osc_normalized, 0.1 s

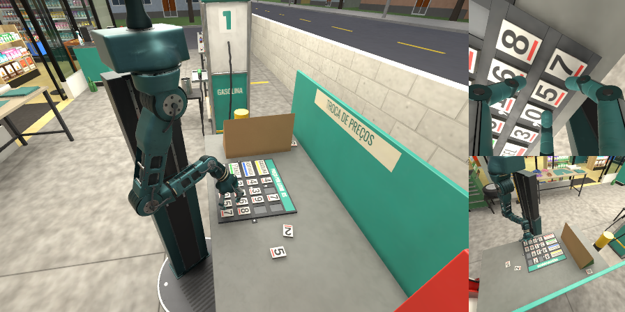R 114 180 40, 0 0 -100, -56 -83 0, 65, tips 0 -42 152, 34 20 153, -36 21 152. Base. Camera 674 -217 819, -63 50 -60, 63 77 -2

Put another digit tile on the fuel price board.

[0.143, 0.007, 0.011, -0.002, -0.005, -0.141, 0.19, 0.000, 0.006, -0.001, -0.006, -0.002, -0.002, 0.008, -0.003, -0.001, 0.000, 0.000, 0.000]
